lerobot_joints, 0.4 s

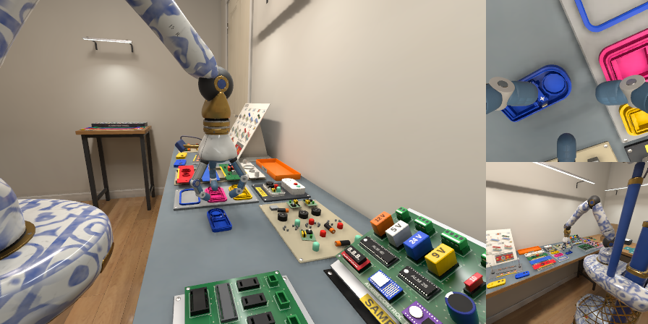R joints -36 24 -17 116 11 41 -23, 440 151 50, 1 1 -100, 82 58 1, 54, tips 0 -35 137, 30 17 137, -31 17 137. Torso joints 520. Base. Camera 378 -347 265, 23 94 -26, 97 -24 2
{"j1.pos": -35.5, "j2.pos": 24.4, "j3.pos": -16.8, "j4.pos": 115.8, "j5.pos": 11.0, "j6.pos": 40.6, "j7.pos": -23.3, "grip.pos": 38, "thumb_x.pos": 0.0, "thumb_y.pos": -35.1, "thumb_z.pos": 136.8, "index_x.pos": 30.4, "index_y.pos": 17.2, "index_z.pos": 136.8, "middle_x.pos": -30.8, "middle_y.pos": 17.3, "middle_z.pos": 137.0, "t1.pos": 519.6, "forward.pos": 0.0, "left.pos": 0.0, "turn_left.pos": 0.0}

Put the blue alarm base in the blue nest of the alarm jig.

{"j1.pos": -22.2, "j2.pos": 22.1, "j3.pos": -7.3, "j4.pos": 118.7, "j5.pos": 4.7, "j6.pos": 39.1, "j7.pos": -64.2, "grip.pos": 38, "thumb_x.pos": 0.0, "thumb_y.pos": -34.8, "thumb_z.pos": 136.7, "index_x.pos": 30.2, "index_y.pos": 17.1, "index_z.pos": 136.8, "middle_x.pos": -30.2, "middle_y.pos": 17.2, "middle_z.pos": 137.1, "t1.pos": 519.6, "forward.pos": 0.1, "left.pos": -0.1, "turn_left.pos": 0.0}
